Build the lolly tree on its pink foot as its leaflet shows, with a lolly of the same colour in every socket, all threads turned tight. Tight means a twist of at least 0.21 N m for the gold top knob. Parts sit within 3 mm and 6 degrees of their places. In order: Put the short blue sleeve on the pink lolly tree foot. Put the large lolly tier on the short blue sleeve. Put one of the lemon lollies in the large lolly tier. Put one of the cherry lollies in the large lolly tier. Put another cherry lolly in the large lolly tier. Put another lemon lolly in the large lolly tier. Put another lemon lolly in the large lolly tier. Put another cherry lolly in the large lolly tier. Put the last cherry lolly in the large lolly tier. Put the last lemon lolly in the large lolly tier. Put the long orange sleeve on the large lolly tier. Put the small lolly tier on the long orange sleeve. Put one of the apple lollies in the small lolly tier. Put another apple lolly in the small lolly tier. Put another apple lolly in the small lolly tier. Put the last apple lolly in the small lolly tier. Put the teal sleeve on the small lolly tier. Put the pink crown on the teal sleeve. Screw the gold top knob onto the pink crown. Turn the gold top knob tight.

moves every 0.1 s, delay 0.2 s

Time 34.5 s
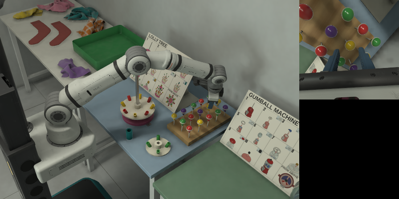C540 R574768562501596530514471595043e485684530

hold
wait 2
R499510503
R499520507
R499525508
R498522507501500500478
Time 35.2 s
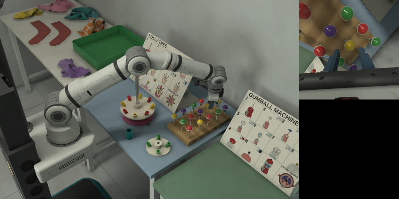C540 R574770562502595530514470594043e485685531

R498514504
R499506502
hold
hold
hold
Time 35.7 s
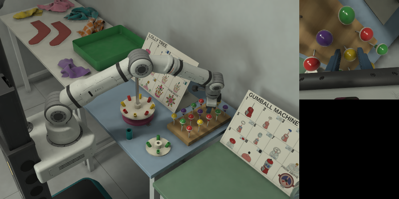C540 R574779565502595531514469594033e487688532

hold
R500499500500500500493
R500499500500500500504
R500500500
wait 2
R500487500
R499474499
R496460498499499499500
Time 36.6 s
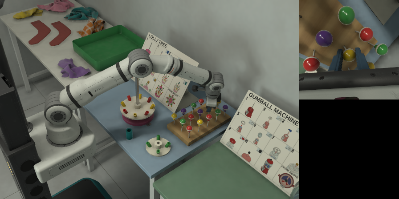C540 R573779565501595531514470594028e487688533

R491453497499497499500
R481450495498493498500
R470453491497490496500
R460457489496486495500
R454461487495484495500
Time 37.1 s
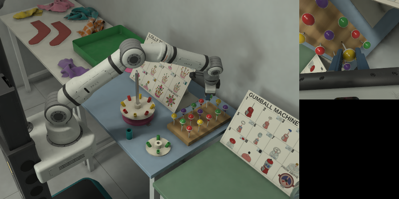C540 R568756563503596528506471596028e480676531

R452463486494483495500
R451463486494482495500
R451463486495482496500
R452464486494482496500
R451466487494482496500
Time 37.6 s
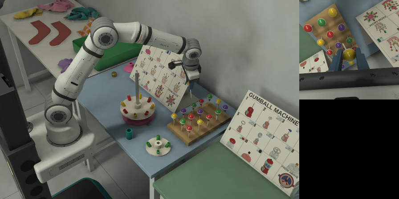C540 R543734557506598521474482595028e455651528

R448468489494481496500
R445474493493480496500
R442482498492479496500
R441494505492478497500
R441506511492477497500
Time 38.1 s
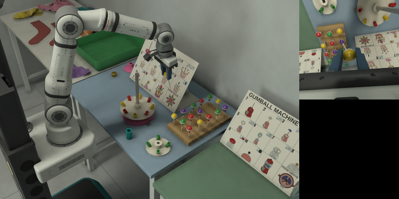C540 R514718551509599512441496581028e425637523

R445517516492478498500
R449525520493480499500
R452530522493481499500
R454532523494482499500
R454532524494483499500
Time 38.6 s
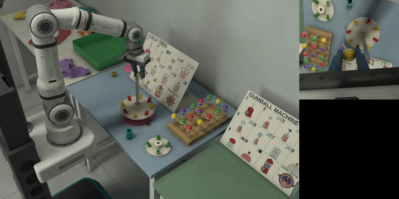C540 R484725560512599501414510551028e402634518

R455532524494483500500
R456533523494483500500
R459533522494483500500
R467534519495485501500
R476535515496489501500
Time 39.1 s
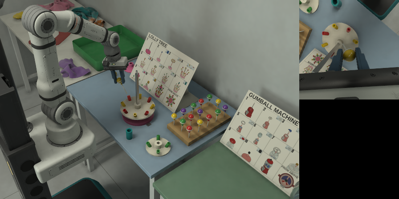C540 R460743572515599492403516519028e400634517

R489530508497493501500
R500522502
R503512499
hold
hold
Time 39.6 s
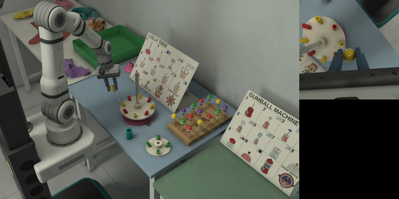C540 R452758578515598489401516503028e407635528

hold
R501501504500500498500
R501503508499500496500
R501504506
R503505502
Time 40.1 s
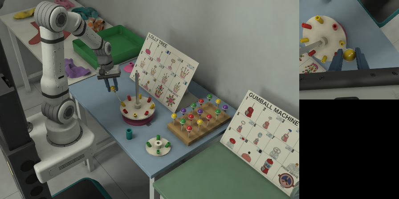C540 R453759578517598489402518503028e407635530

R504506499
R503507499
R504509499
R505510499
R504509499
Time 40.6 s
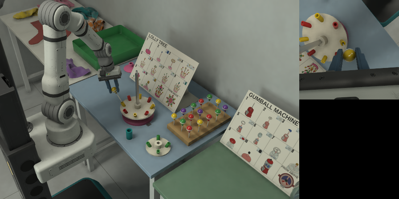C540 R454762579519597488402519503028e410636533

R503507500
R502505499
R502504499
hold
hold
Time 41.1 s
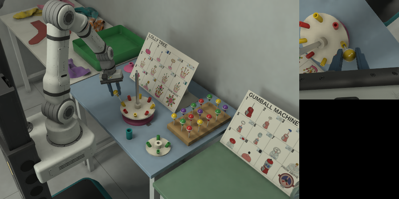C540 R456767579519597488402519503028e413637537

hold
hold
R500500501500500500515
R500499501
hold
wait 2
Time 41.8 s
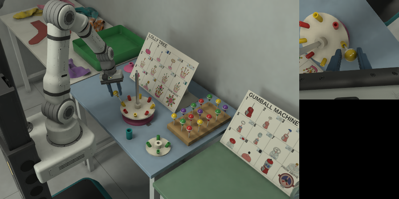C540 R456767579519597488402519503039e413637538

hold
R498488501
R497475503
R503463506
R512456509501500501500
R524453511
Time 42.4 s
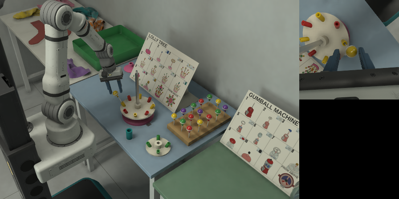C540 R456761580519597488402519503043e410636534

R533452511501500502500
R537453512501500502500
R539454512502501502500
R543458511502501502500
R548465509502500502500
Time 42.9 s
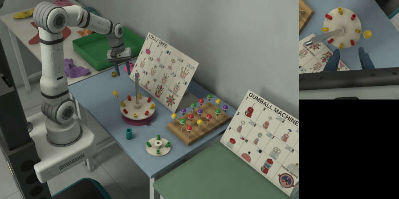C540 R469736585516598490401517504043e408635527

R555480505502500502500
R559495501502500501500
R559511497502500501500
R556523494502500502500
R553531491
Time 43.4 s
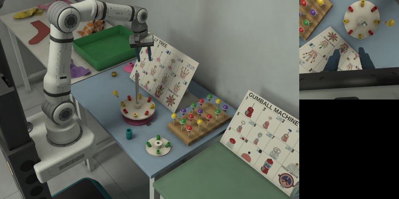C540 R496721588512599494401512505043e420638534

R551536490502501501500
R549537491502501501500
R549538490502500501500
R549538490502500501500
R549538490
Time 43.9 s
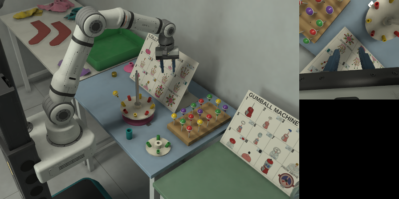C540 R524737584508600498400508506043e443647542

R549538490501500501500
R549538491502500501500
R546535491502500501500
R540532491
R530524494501501500500
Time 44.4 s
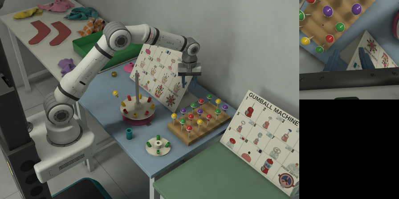C540 R551757578505600501400505506043e467666545

R521517496501501500500
R510508498
R503503499
hold
hold
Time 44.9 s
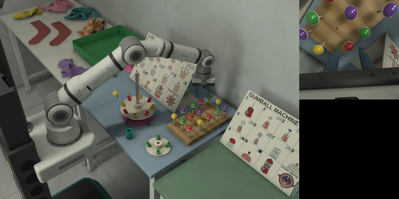C540 R565768575503600503400503506043e479680545

R500511500
R500521501
R500525501
R500522500500500500479
R500514500
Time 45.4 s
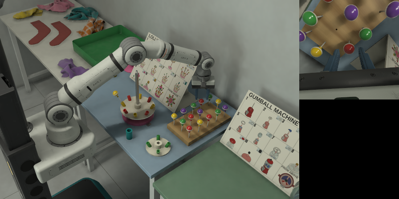C540 R565772575504600503400504506043e480682545

R500506500
hold
R499500500
hold
R499500500500500500493
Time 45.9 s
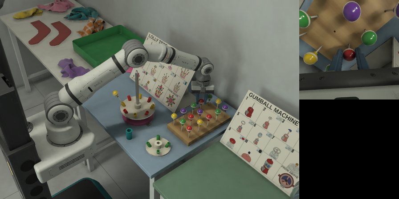C540 R566779575504600503400504506028e482685546

R499500500500500500504
hold
hold
R500488500
R499474499
R496459499500499500500
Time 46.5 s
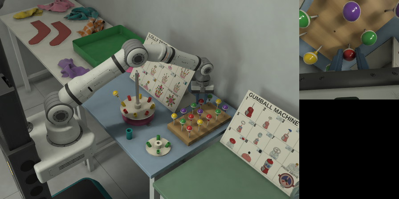C540 R565779575504600502400504506028e482684546

R492451501
R483448504498498499500
R473450506496497498500
R462455509495496497500
R454463511494495497500
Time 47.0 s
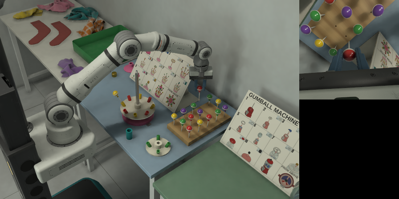C540 R560755576505600501400505504028e474673544

R447473513493495497500
R443481514493495498500
R442488514494495498500
R441493514494495498500
R440496515493495498500
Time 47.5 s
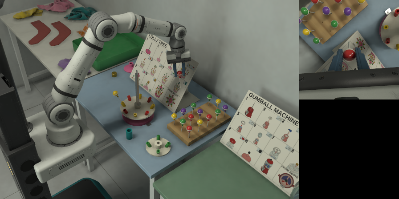C540 R533739584512599490401511494028e451653545

R440498515493495498500
R440501515494496498500
R441503515494496498500
R441505515493495498500
R441509515493495498500
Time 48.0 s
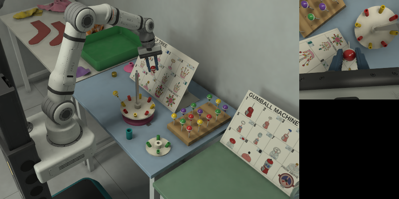C540 R500738592518596480403515484028e430643545

R443516514493496499500
R447522512494496499500
R458530508494496499500
R469534503495497499500
R485530498
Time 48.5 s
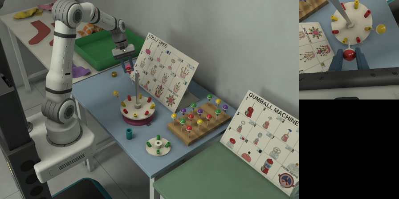C540 R470746600525592470405516473028e418641548

R497522494
R501511495500500501500
hold
R500500500
hold
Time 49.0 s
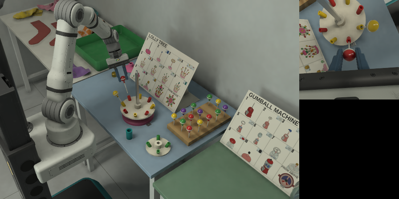C540 R465758599525591467406515471028e418643555

hold
hold
R501503501498500500500
R502506502497501499500
R503508502
R502508499499500500500
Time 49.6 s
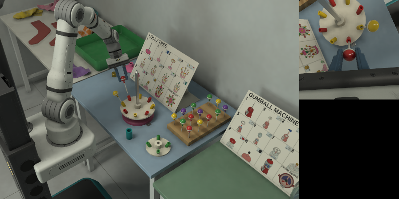C540 R465759599525590465406515471028e419645557

R502509496
R503511495
R503510496
R503508497
R502506498
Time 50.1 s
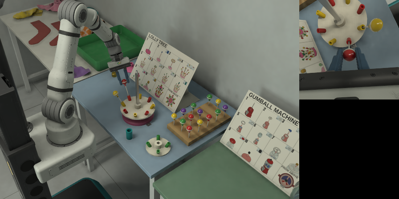C540 R466764598525590463405515471028e421646560

R501504498
hold
hold
hold
hold
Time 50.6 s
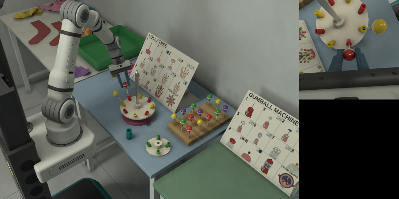C540 R467767597525590463406515471028e422647561

R499500500500500500515
hold
hold
hold
hold
hold
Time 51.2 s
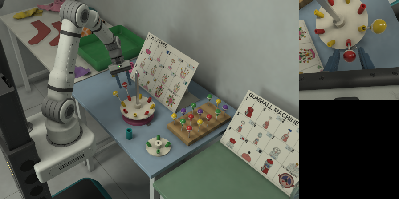C540 R467767597525590463406515471043e422647561

R497488504
R497478508
R511476503502501503500
R531481496504503506500
R548489489505504508500
R555496484506504509500
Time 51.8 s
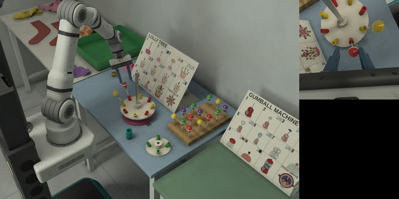C540 R470758598522591465405513472043e421645557

R557500481506504509500
R557501479506504509500
R555502477506504509500
R554504473506504509500
R553506470506504510500
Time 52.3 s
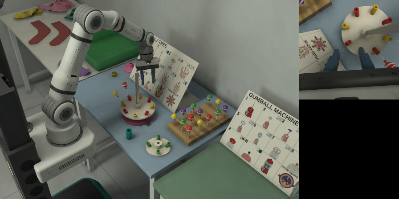C540 R500757588503597475402498480043e437648552

R550508468505504510500
R548509465505504509500
R546511462505504509500
R544512460505504510500
R542513460505504510500
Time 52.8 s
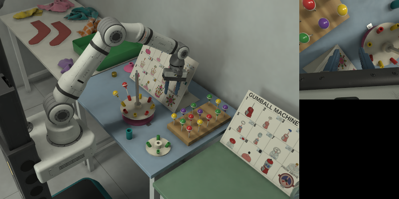C540 R527761570483598486403481487043e459659546

R539513461504504509500
R535511465503504508500
R527509473502502506500
R517506482502501504500
R508502492
